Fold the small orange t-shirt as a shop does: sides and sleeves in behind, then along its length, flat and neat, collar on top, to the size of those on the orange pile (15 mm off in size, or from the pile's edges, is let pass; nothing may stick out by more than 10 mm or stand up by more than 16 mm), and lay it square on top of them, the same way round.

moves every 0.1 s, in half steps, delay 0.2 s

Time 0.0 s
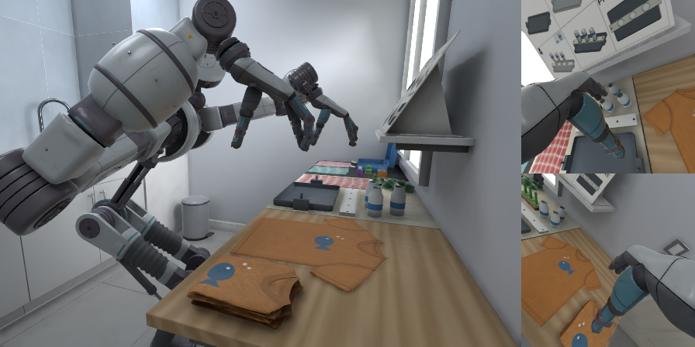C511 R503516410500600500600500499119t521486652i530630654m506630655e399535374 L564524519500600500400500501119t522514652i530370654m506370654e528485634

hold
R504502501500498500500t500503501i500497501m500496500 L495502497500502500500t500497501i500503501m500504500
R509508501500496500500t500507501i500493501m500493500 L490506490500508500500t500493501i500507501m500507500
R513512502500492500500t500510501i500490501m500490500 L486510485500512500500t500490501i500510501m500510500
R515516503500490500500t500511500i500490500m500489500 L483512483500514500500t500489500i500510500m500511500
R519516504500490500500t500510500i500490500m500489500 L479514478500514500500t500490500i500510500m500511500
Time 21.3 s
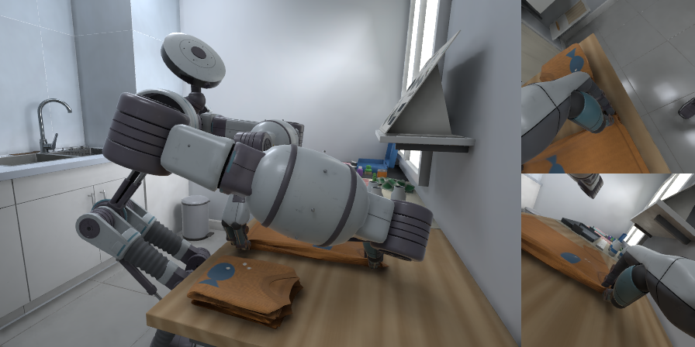C511 R565584415513590541526457586002t520546651i530567655m506569653e451511375 L485584438511592537527461588000t521452652i530432654m505432653e526522547

R499498497497500501500t500492500i500508499m500509500 L501496498496500502500t500508500i500495499m501492499
R499498497497500501500 L501498498496500502500t500501500i500499500
R499496497496500502500t500498500 L501498498496500499500
R501496498496500502500t500500501 L500496500496500499500
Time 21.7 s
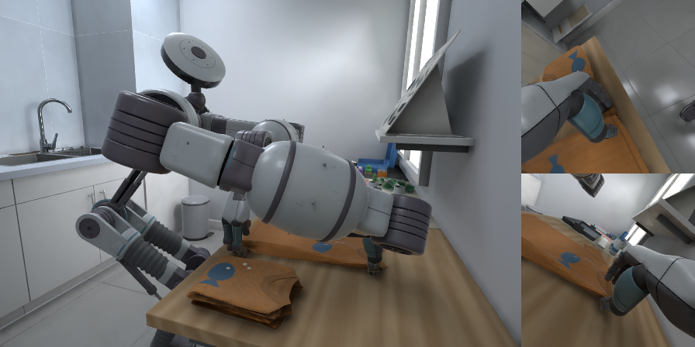C511 R565584415512591539527460588044t522526653i530591654m506591654e451510375 L485583438510593535527463589045t521475653i530409655m506410654e526522548

R500496500496500502500 L498494499496500502500
R498496499494500501500t500501500 L498496499496500502500
R498496499494500501500 L498498499494500501500
R498496499496500502500e496504499 L498498499494500501500
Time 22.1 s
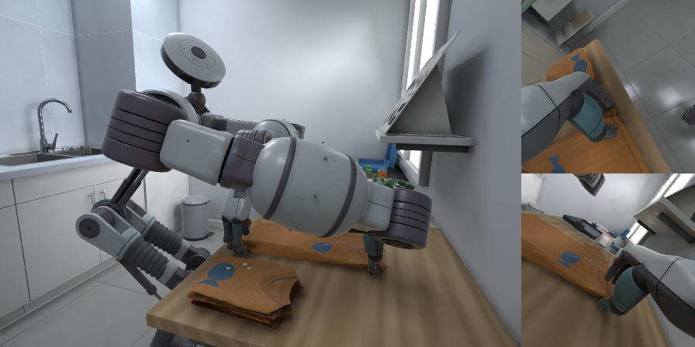C511 R564583414511593536527463589045t522525654i530591654m506591654e451509375 L485583438510594532527466590045t521475653i530410655m506410654e527523550

R500496500496500502500 L499496497496500502500
R499496497494500501500 L501496498496500502500
R501494498494500501500 L501496498493500503500
R499492497493500503500 L500494500492500502500
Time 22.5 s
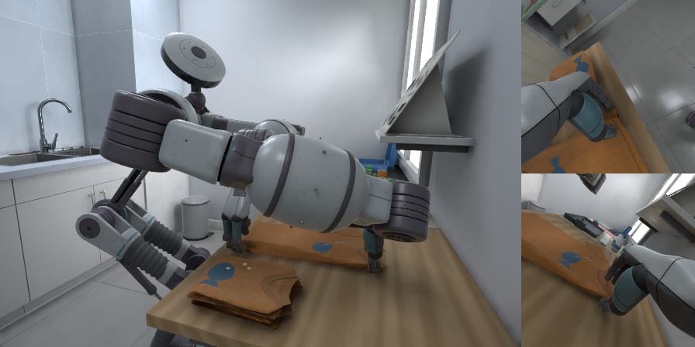C511 R564582414510594532528466590045t522526653i530591654m506591654e450510375 L485582437509595529528470591045t521475653i530410655m506410654e528524551

R500492500493500503500 L498492499492500502500
R498490499492500502500 L498488499493500503500
R498488499492500502500 L501488498493500503500
R500486500491500503500 L500486500491500503500
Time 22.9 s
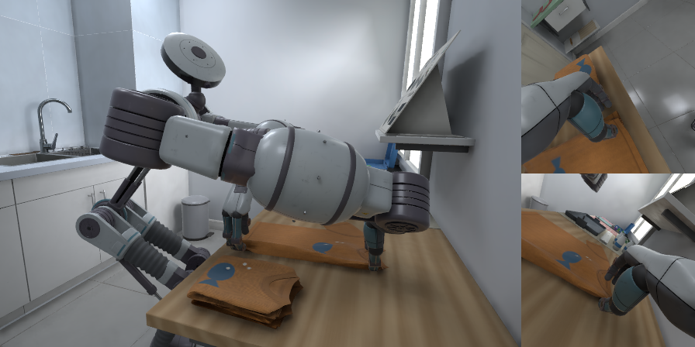C511 R564581413508596528528471592045t522526653i530591654m506591654e450509375 L485581437507597524528475593045t521475653i530410655m506410654e528525554

R502484501491500503500 L501486503491500503500
R502482504488500504500 L502484504488500504500
R501480506488500504500 L502480504488500504500e508504527
R501476506488500504500 L502476504488500504500e510492528
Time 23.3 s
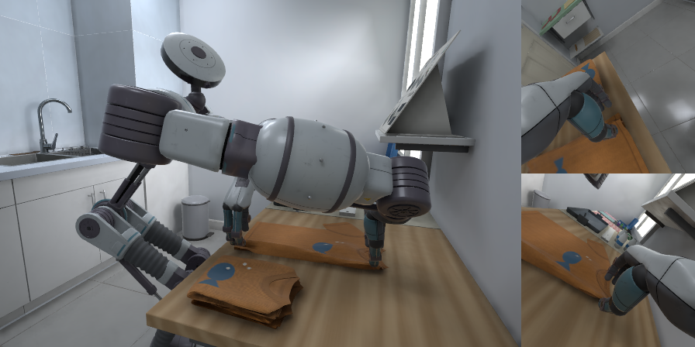C511 R564578413507598521529478593045t522526653i530591654m506591654e449507375 L485577437505598517529482594045t521475653i530410655m506410654e529527557

R501472506488500504500 L501474506488500504500e511480530
R501470506487500505500 L501472506487500505500e513474533
R501472506488500504500 L501472506488500504500e511480530
R502482504493500503500 L502482504493500503500e504494515
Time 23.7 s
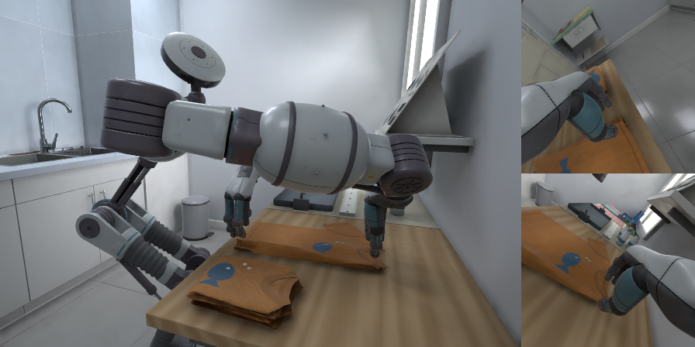C511 R564573413504599512529488595045t522526653i530591654m506591654e449504375 L485572437503600508529492595045t521475653i530410655m506410654e531526563

Le502502508
hold
R500502500 L498502499500500500500
R501500503t500501500 L499500502t500497500i500503500m500501500
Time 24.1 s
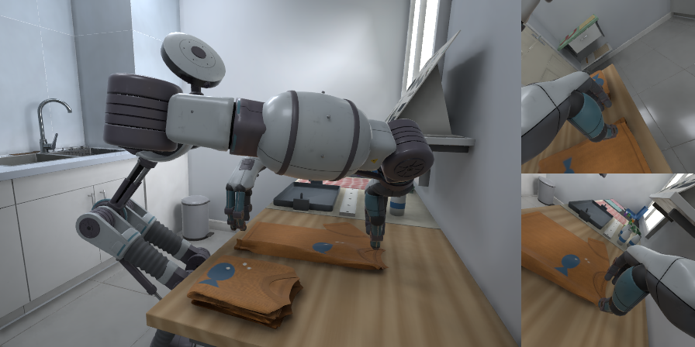C511 R564570414502600507529493595045t522526653i530591654m506591654e450503375 L485569438501600503529496596045t521475653i530410655m506410654e533523567

R502498511t500504500i500496500m500496500 L503500509t500498500i500502500m500500501
R504500519 L506500519t501493499i500505499m500502500
R508502527497498501500 L508500527499500502500t500499500i500502500m500501500
R509502533t500505499 L511502534t500499500i500502500
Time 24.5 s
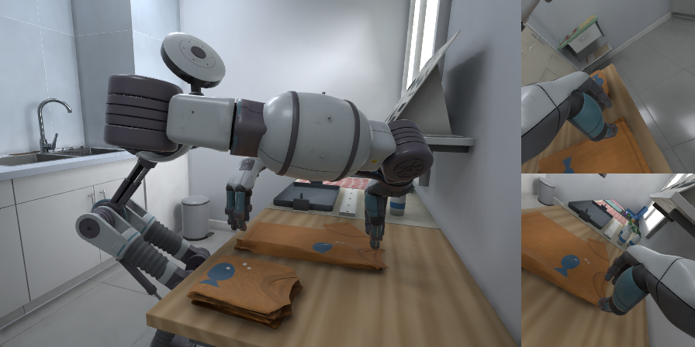C511 R565570415502600507529492595041t522528653i530589654m506589654e450503375 L486569439501600503529496596042t521473653i530412655m506410655e533523568

R508502537t499500500i500500501 L513502538t500494499i500505499m500503499
R508502537499502502500t500502500i500499500 L513504541498500499500t499500500i500499500m500502500
R510504541t500507499i500495499m500497500 L512504542497500501500t500501500i500498500m500502500e508502549
R513504545498500499500t500499501i500499500m500500501 L515506545
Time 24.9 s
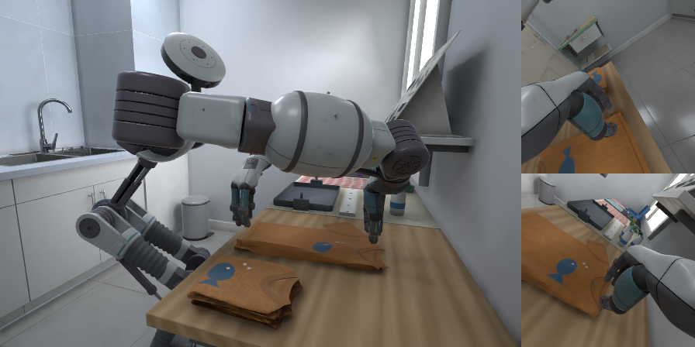C511 R566570422502600506529494596036t522531653i530587655m506587654e453501376 L488570446501600502529498596033t522468653i530416654m506412654e534525575

R511508544497498501500t500497500i500501500 L515508545i500499500
R511508544497500501500i500503501 L514510546499500502500
R510510546m500501500 L515512545
R511512544497500501500t500499500 L514512543
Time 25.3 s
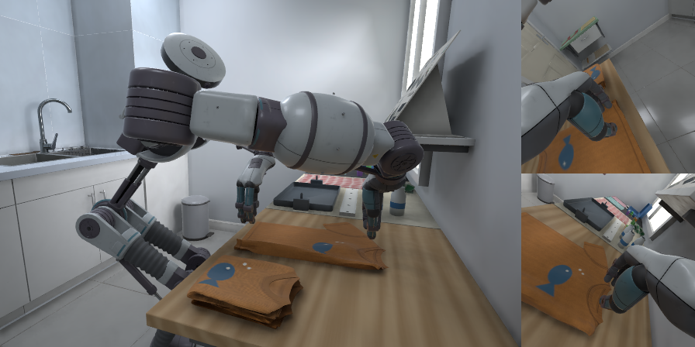C511 R569571431501600504529496596035t521531653i530586654m506586655e457500378 L491571455500600501529499596037t522470653i530413655m506413654e535526586

R512514540 L512514540499500502500
R511514537 L511514537497500501500
R509514533500500500500 L512516535e498506542
R508516530498500499500 L510518531
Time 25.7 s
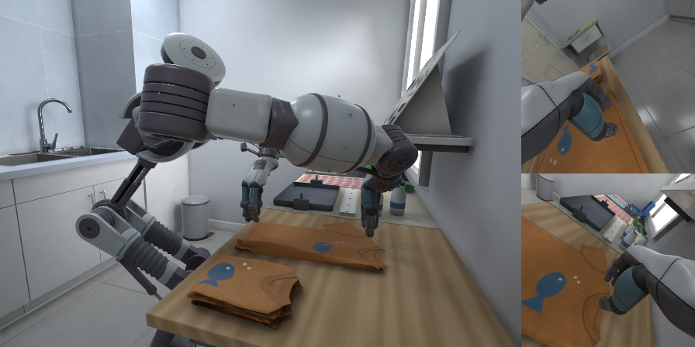C511 R571574440501600502529498596037t521529653i530587655m506587655e462499380 L494574464500600499529501596037t522471653i530413655m506413654e535529597

R508520527 L507520529
R508524527 L506524526
R506526523 L507526522
R505526518 L506524516
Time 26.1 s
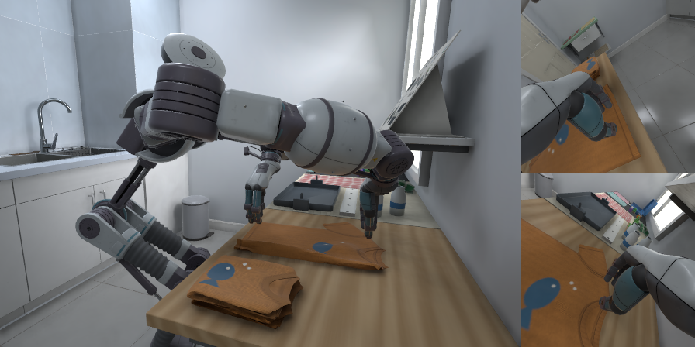C511 R573578446501600501529499596037t521529653i530587655m506587655e467498382 L496578471500600499529501596037t522471653i530413655m506413654e535532605

R503524509 L503522509
R502520504e506512502 L502520504e497508505
R500516500e503512499 L500516500e498506503
R498516499 L500514500e499506502
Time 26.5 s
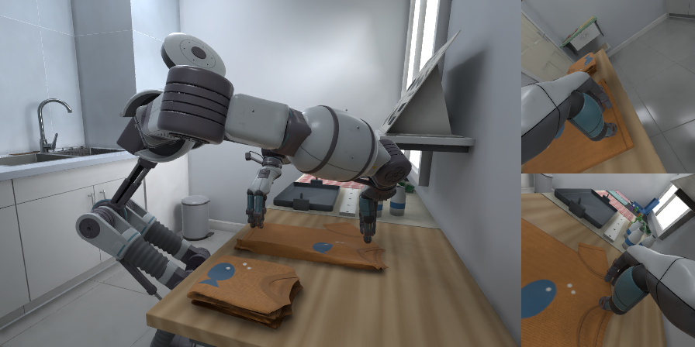C511 R574583450501600501529499596037t521529653i530587655m506587655e470499383 L497583474500600499529501596037t522471653i530413655m506413654e534535609

R500512500 L499512502
R500510500 L500510500
R500508500 L500506500
R500508500 L500506500
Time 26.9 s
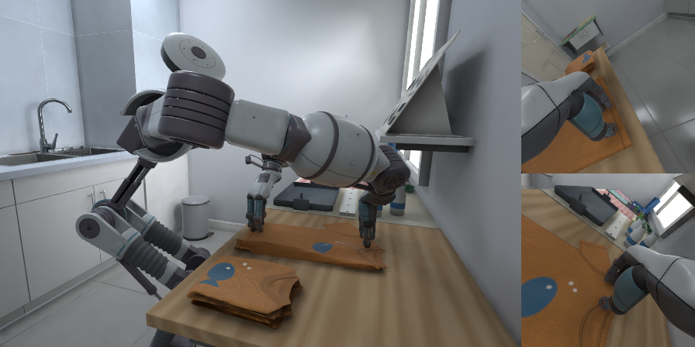C511 R574586450501600501529498596037t521529653i530587655m506587655e470501383 L497586474500600499529501596037t522471653i530413655m506413654e533536609

hold
hold
Rt500501501i500497500m500498500 Lt500499500i500501500m500501500
Rt500504501i500494500m500495500 Lt500496500i500505500m500504500
Rt500505500i500494500m500495500
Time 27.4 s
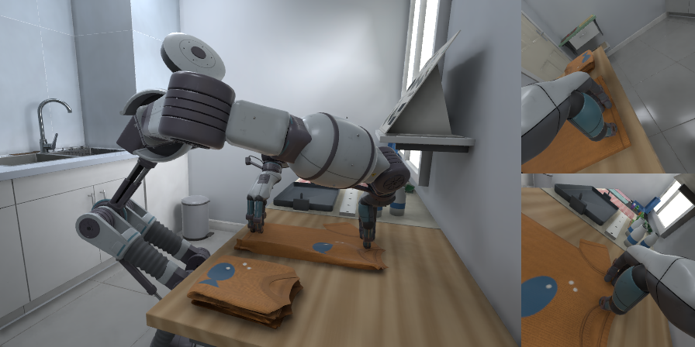C511 R574587450501600501529498596037t521529653i530587655m506587655e470501383 L497586474500600499529501596037t521471653i530413654m506413654e533537609

Rt500506500i500494500m500494500 Lt500496500i500505500m500504500
Rt500506500i500494500m500494500 Lt500496500i500505500m500504500
Rt500505500i500494500m500494500 Li500505500m500504500
Rt500506500i500493500m500494500 Lt500496500i500505500m500504500
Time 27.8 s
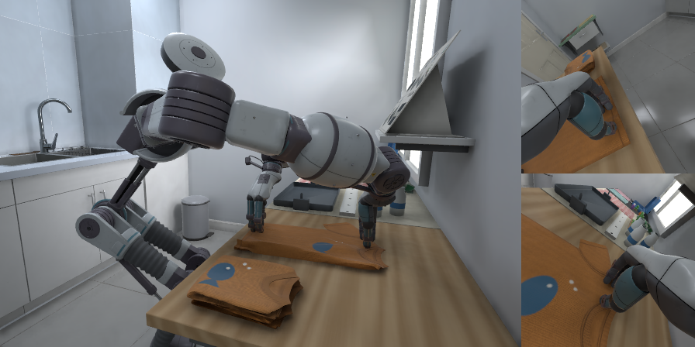C511 R574587450501600501529499596026t521533654i530580655m506581655e470501383 L497586474500600499529501596029t521467653i530418655m506418654e533537609

Rt500507500i500493500m500494500 Lt500496500i500505500m500505500
Ri500493500m500494500 Lt500496500i500505500
Rt500507499i500493499m500494499 Lt500496500i500506500m500505500
Rt500507499i500493499m500494499 Lt500496500i500506500m500505500
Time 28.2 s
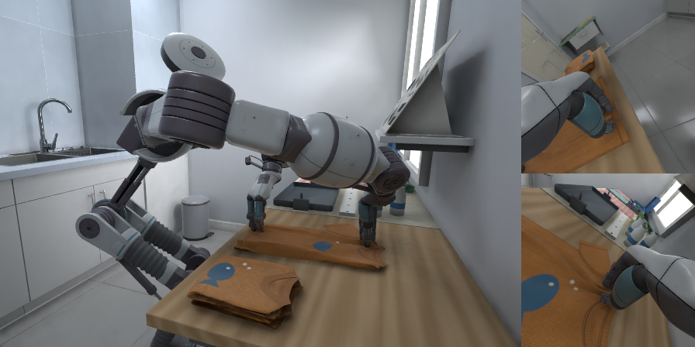C511 R574587450501600501529499596013t521539654i530572655m506573655e470501383 L497586474500600499529501596019t521463653i530424655m506423654e533537609

Rt500507500i500493500m500495500 Lt500496500i500506500m500505500
Rm500496500 Lt500495500i500506500m500505500
Rt500502499i500494499m500495500 Lt500495500i500507500m500505500
Rm500494500 Lt500495500i500507499m500505500
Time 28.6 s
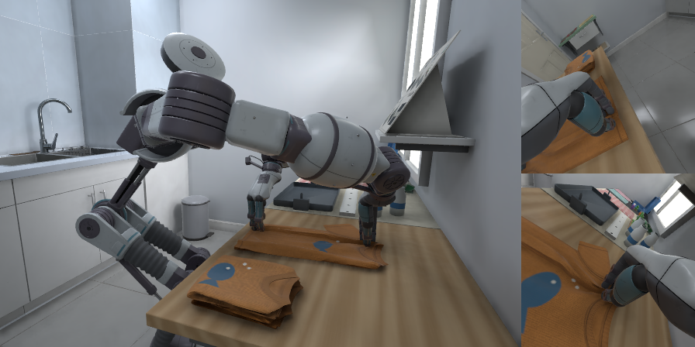C511 R574587450501600501529499596001t521545654i530566655m506567655e470501383 L497586474500600499529501596009t521459653i530431655m506429654e533537609

Rt501511497i499493498m500498499 Lt500495500i500507499m500505500
Rt502524492i499486494m501495496 Lt500494500m500505500
Rt504535486i498479490m501492494 Lt500495500m500506500
Rt505538484i498476489m501490494 Lt501491498i500507498m500503499
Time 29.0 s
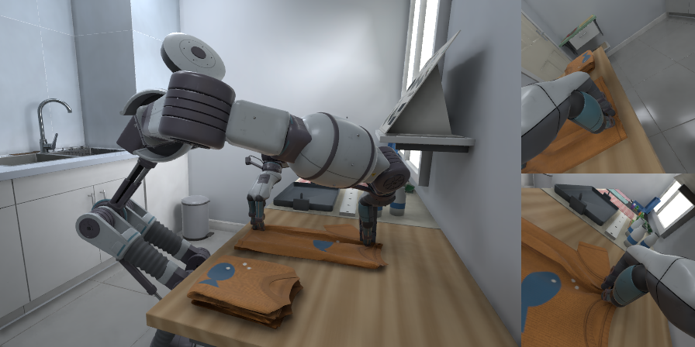C511 R574587450501600501529498596000t521545654i530563655m506564655e470501383 L497586474500600499529501596000t521456654i530436655m506434655e533537610

Rt505536484 Lt502477492i499514494m501507496
Rt506528487 Lt504465485i498522490m501511493
Lt505463483i498524488m501512493
hold
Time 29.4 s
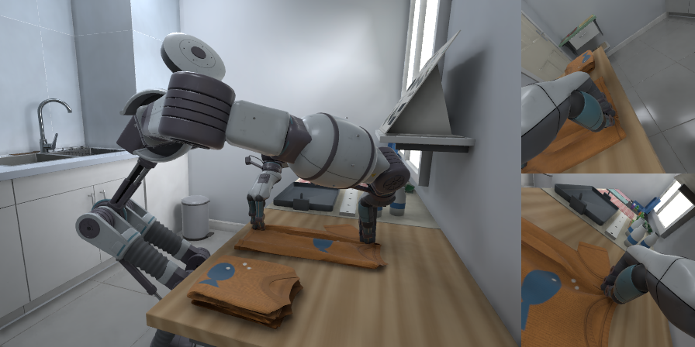C511 R574587450501600501529498596000t519555651i531561655m506562653e470501383 L497586474500600499529501596000t520454654i530438655m506437654e533537609

Lt506465484m501511494
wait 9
R499498497 L499500497
R501494496 L498496496
R499488494 L496490495
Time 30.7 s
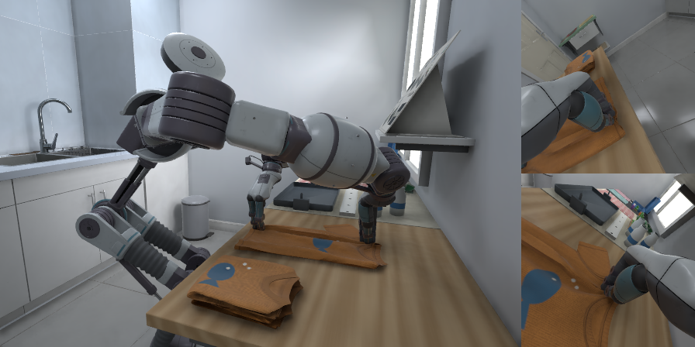C511 R574587450501600501529498596000t519555651i531562655m506562653e470501383 L497586474500600499529501596000t520452653i530438655m507437654e533537610

R500484493 L496484495
R498480492 L496480492
R498480489 L495482489
R498482489 L496484488
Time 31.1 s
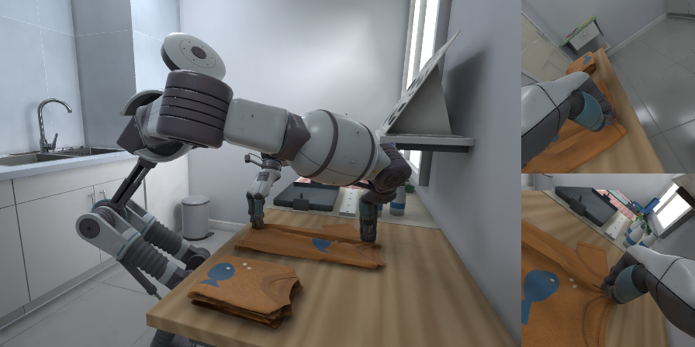C511 R574584449501600501529498596000t519555651i531562655m506562653e469501383 L496584473500600499529501596000t520452653i530438655m507437654e534536608

R498486489 L498484489
R497488491 L497488491
R496492492t505520492i498486493m500495498 L498492492
R498496496 L499494494
